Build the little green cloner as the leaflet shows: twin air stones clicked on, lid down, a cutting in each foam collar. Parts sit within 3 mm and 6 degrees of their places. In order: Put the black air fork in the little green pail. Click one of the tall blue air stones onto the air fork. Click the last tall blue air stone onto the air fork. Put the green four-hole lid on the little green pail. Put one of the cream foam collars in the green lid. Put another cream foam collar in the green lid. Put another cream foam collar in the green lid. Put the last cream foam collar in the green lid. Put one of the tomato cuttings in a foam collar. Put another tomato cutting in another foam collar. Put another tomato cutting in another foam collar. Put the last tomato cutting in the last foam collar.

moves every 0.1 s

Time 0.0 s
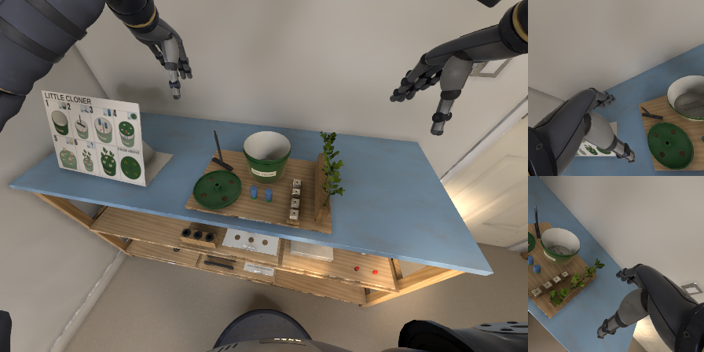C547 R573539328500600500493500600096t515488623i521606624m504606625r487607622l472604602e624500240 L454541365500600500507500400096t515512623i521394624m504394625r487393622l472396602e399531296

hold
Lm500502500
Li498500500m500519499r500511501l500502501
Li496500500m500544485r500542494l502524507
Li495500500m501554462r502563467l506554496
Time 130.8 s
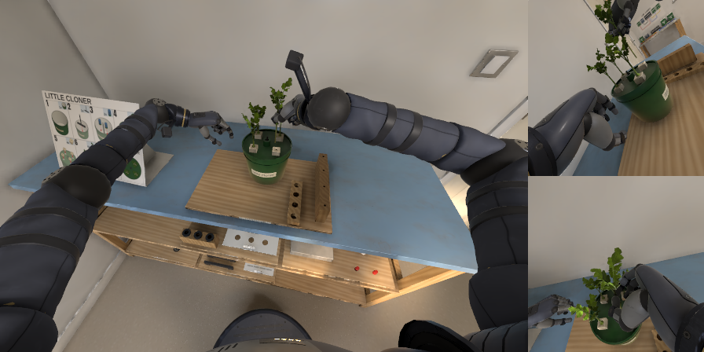C547 R511567369435564540553500585000t518537606i519552608m507544567r490541560l478540555e605554305 L467600388544589510413545479021t515479624i515427625m506457574r490460566l479461559e414566304

hold
hold
hold
hold
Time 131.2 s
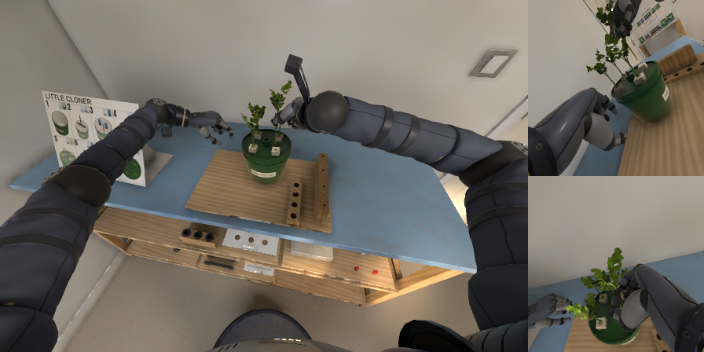C547 R511568369435564541553500585000t518537606i519552608m507544567r490541560l478540555e604554305 L467599388544589510413545479021t515479624i515427625m506457574r490460566l479461559e414566304

hold
hold
R502502499500500499500
R503505499
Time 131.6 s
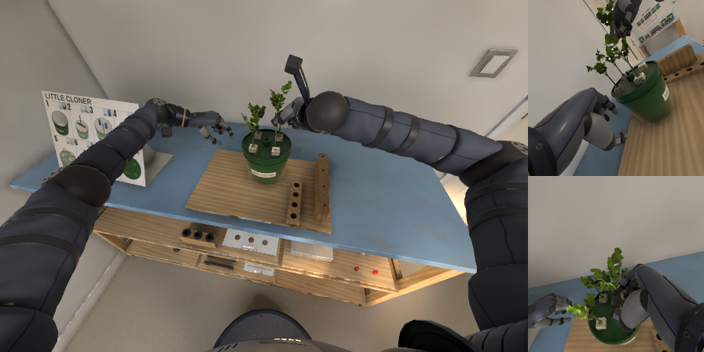C547 R511568369435564541553500585000t518537606i519552608m507544567r490541560l478540555e604554305 L467599388544589510413545479021t515479624i515427625m506457574r490460566l479461559e414566304

R503508500500500498500
R502510500
R501511499t500502499i501497498
R500511499
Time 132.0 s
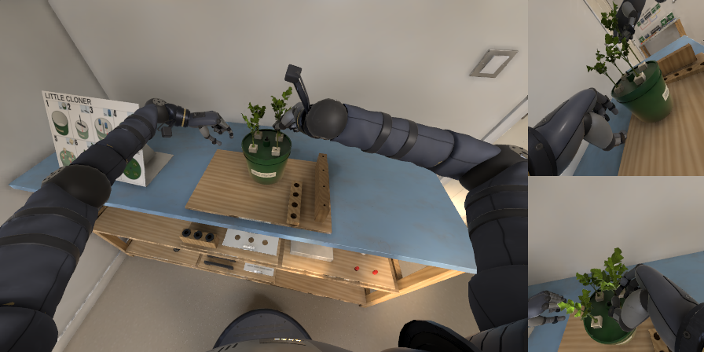C547 R512572369436566540553499585000t517537606i519552608m507544567r490541560l478540555e605556304 L467599388544589510413545479021t515479624i515427625m506457574r490460566l479461559e414566304

R500508500
R500506500
hold
hold
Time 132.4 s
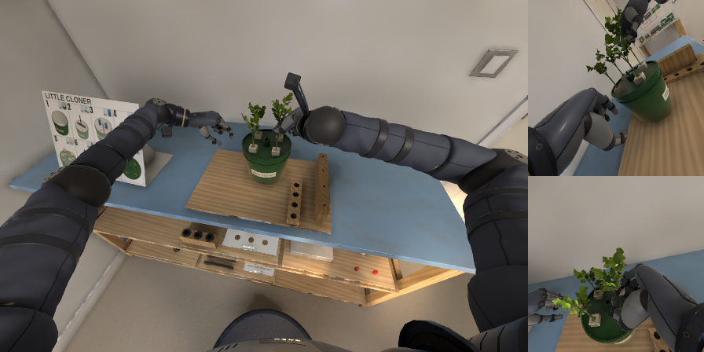C547 R512575369436566540553499585000t517537606i520552607m507544567r490541560l478540555e605558304 L467599388544589510413545479021t515479624i515427625m506457574r490460566l479461559e414566304

hold
hold
hold
R499505500
R499511500
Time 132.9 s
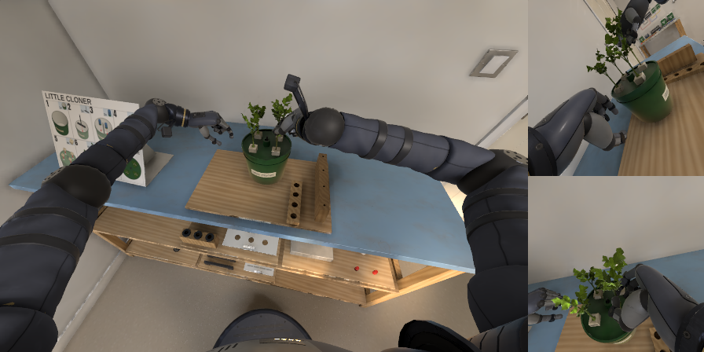C547 R512576369436566541553499585000t517537606i520552607m507544567r490541560l478540555e605558304 L467599388544589510413545479021t515479624i515427625m506457574r490460566l479461559e414566304

R499518500e500507499
R500523500e499507499
R500525500
R500524500
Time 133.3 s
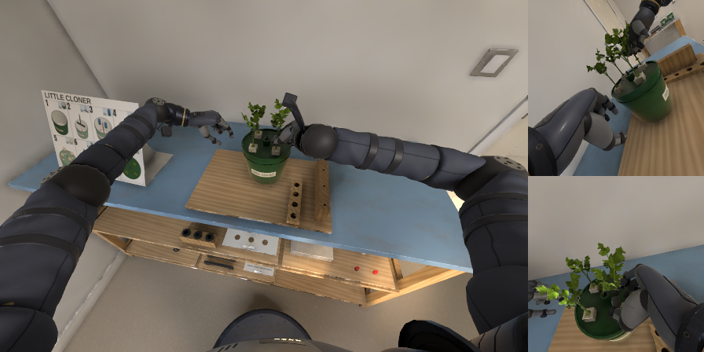C547 R512586369436566540553499585000t517537606i520552607m507544567r490541560l478540555e605561303 L467599388544589510413545479021t515479624i515427625m506457574r490460566l479461559e414566304

R500519500
R499512500
R500506500
hold
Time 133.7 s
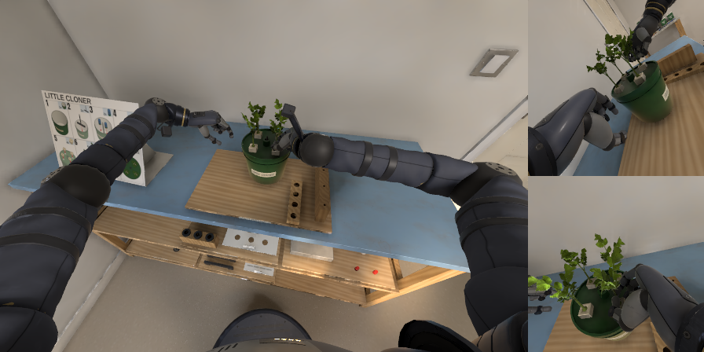C547 R512590369436565541553499585000t518537606i520552607m507544567r490541560l478540555e605565303 L467599388544589510413545479021t515479624i515427625m506457574r490460566l479461559e414566304

hold
hold
hold
R500500500t500501500i500499500
Rt500501500i500499500
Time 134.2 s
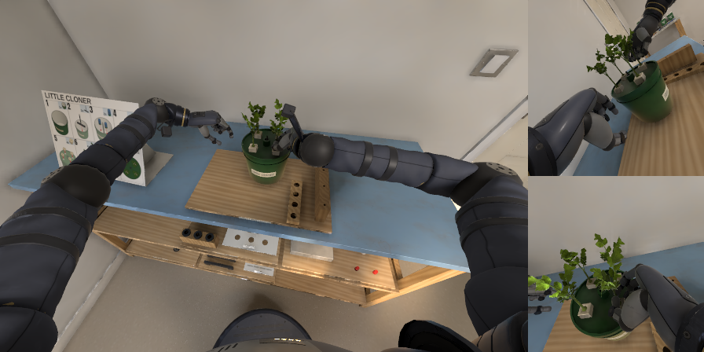C547 R512590369436565541553499585000t518537606i520552607m507544567r490541560l478540555e605565303 L467599388544589510413545479021t515479624i515427625m506457574r490460566l479461559e414566304

Rt500498500i500501500
R501500500t500497500i500503499
R506500497t500496500i500504499
R513500492t500492500i499511500m500500502r500500502l500500501
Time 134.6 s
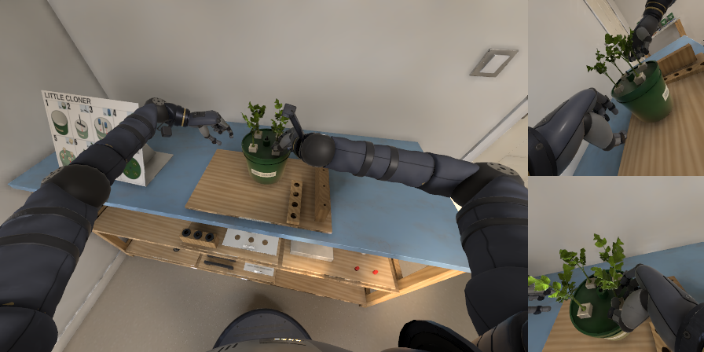C547 R513590369436566540553499585001t518534606i520555607m507544567r490541560l478540555e606565302 L467599388544589510413545479021t515479624i515427625m506457574r490460566l479461559e414566304

R520499487t500495500m500500504l500499502
R527498484500499499500i499507501m500500505r500500503l501498503e525493480
R533493486500494499500t500500501i499502501m500500504l501499503e534484471
R537486489499488498500m500500503r500500502
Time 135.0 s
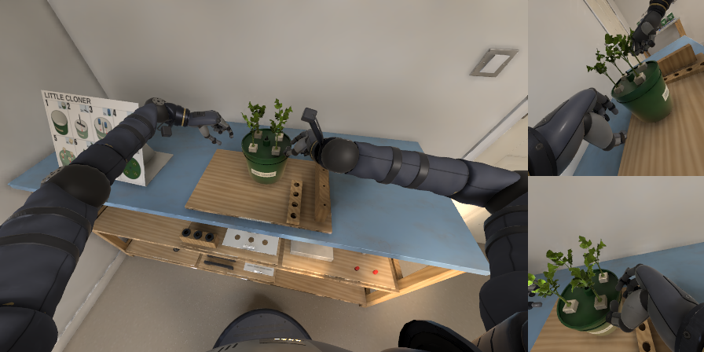C547 R524589363436566538550499587010t518529606i518565608m507544572r490541563l479539558e617561293 L467599388544589510413545479021t515479624i515427625m506457574r490460566l479461559e414566304

R540479491499485498500r500500502
R541474493499486498500l500500501
R542472497499487498500l500500501
R542472500499488498500r500499501
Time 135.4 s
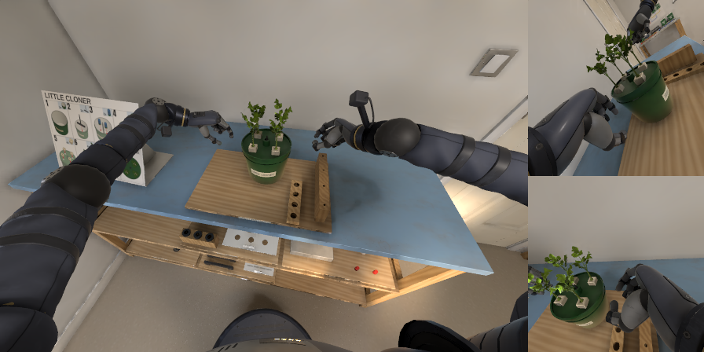C547 R541579359432569523531499595010t518529607i518565608m507544574r490541565l479539559e631552275 L467599388544589510413545479021t515479624i515427625m506457574r490460566l479461559e413566304

R544475503499488499500
R543479503499488499500r500499501
R537488501499490499500
R527496500499492499500
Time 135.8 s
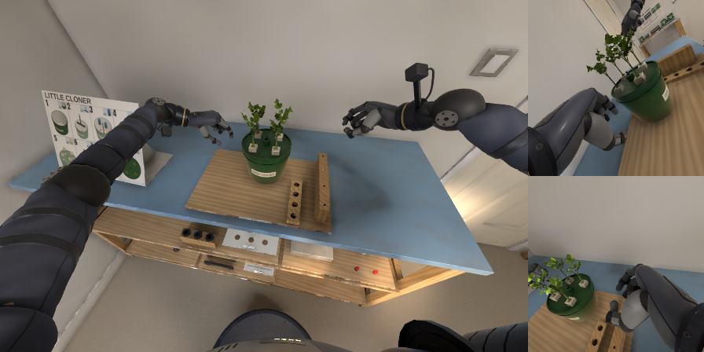C547 R558570359430570513517499599010t518529607i518565608m507544574r490540566l479539559e636549264 L467599388544589510413545479021t515479624i515427625m506457574r490460566l479461559e413566304

R514500499
hold
hold
hold
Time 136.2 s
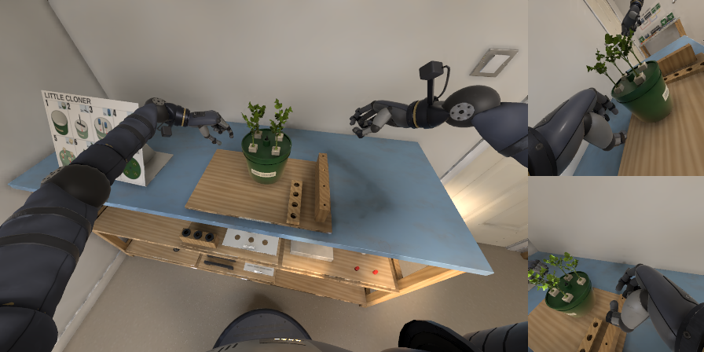C547 R563570359430571508512500599010t518529607i518565608m507544574r490540566l479539559e636549262 L467599388544589510413545479021t515479624i515427625m506457574r490460566l479461559e414566304

hold
hold
hold
hold
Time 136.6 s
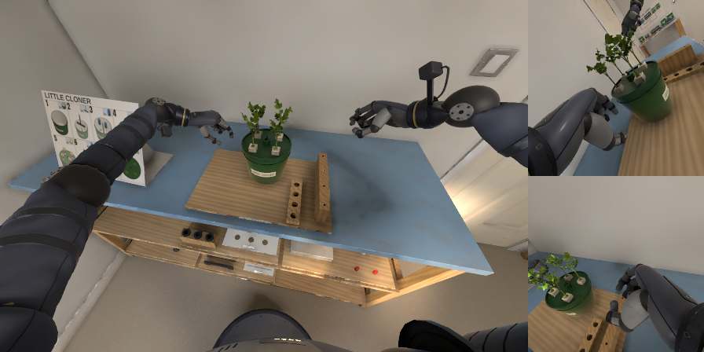C547 R563570359430571508512500599010t518529607i518565608m507544574r490540566l479539559e636549263 L467599388544589510413545479021t515479624i515427625m506457574r490460566l479461559e413566304

R500500500
hold
hold
hold
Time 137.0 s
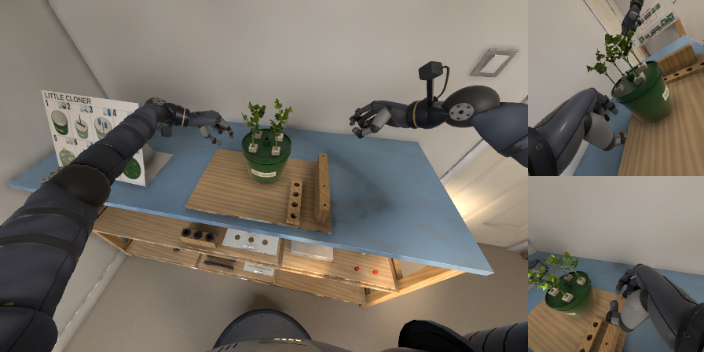C547 R563570359430571508512500599010t518529607i518565608m507544574r490540566l479539559e636549263 L467599388544589510413545479021t515479624i515427625m506457574r490460566l479461559e414566304

done
